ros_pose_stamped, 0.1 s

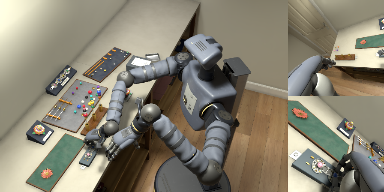R 632 -16 23, 3 -2 -100, 79 -61 3, 7, tips 18 31 106, 18 62 108, 7 44 68, -10 41 60, -22 41 54. L 531 301 374, 0 0 -100, -100 0 0, 96, tips 15 12 123, 21 -106 124, 4 -106 125, -13 -107 122, -28 -104 102. Base. Camera 676 1073 1420, -20 -69 -69, -96 27 1
right_pose: {position: {x: 0.6323, y: -0.0164, z: 0.0231}, orientation: {x: 0.898, y: 0.440, z: 0.007, w: 0.016}}
right_gripper: {position: 0.0075}
right_thumb: {thumb_x: 0.0178, thumb_y: 0.0305, thumb_z: 0.1063}
right_index: {index_x: 0.0182, index_y: 0.0624, index_z: 0.1080}
right_middle: {middle_x: 0.0066, middle_y: 0.0436, middle_z: 0.0675}
right_ring: {ring_x: -0.0097, ring_y: 0.0405, ring_z: 0.0602}
right_little: {little_x: -0.0220, little_y: 0.0412, little_z: 0.0540}
left_pose: {position: {x: 0.5314, y: 0.3007, z: 0.3740}, orientation: {x: 0.707, y: -0.707, z: 0.000, w: 0.001}}
left_gripper: {position: 0.0960}
left_thumb: {thumb_x: 0.0151, thumb_y: 0.0120, thumb_z: 0.1231}
left_index: {index_x: 0.0211, index_y: -0.1057, index_z: 0.1242}
left_middle: {middle_x: 0.0040, middle_y: -0.1062, middle_z: 0.1253}
left_ring: {ring_x: -0.0125, ring_y: -0.1069, ring_z: 0.1215}
left_little: {little_x: -0.0281, little_y: -0.1044, little_z: 0.1022}
base: {forward: 0.0000, left: 0.0000, turn_left: 0.000}

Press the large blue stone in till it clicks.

right_pose: {position: {x: 0.6322, y: -0.0166, z: 0.0292}, orientation: {x: 0.898, y: 0.440, z: 0.007, w: 0.016}}
right_gripper: {position: 0.0077}
right_thumb: {thumb_x: 0.0179, thumb_y: 0.0309, thumb_z: 0.1064}
right_index: {index_x: 0.0182, index_y: 0.0620, index_z: 0.1080}
right_middle: {middle_x: 0.0066, middle_y: 0.0438, middle_z: 0.0729}
right_ring: {ring_x: -0.0098, ring_y: 0.0403, ring_z: 0.0617}
right_little: {little_x: -0.0214, little_y: 0.0404, little_z: 0.0560}
left_pose: {position: {x: 0.5313, y: 0.3006, z: 0.3741}, orientation: {x: 0.707, y: -0.707, z: 0.000, w: 0.001}}
base: {forward: -0.0003, left: 0.0000, turn_left: 0.000}
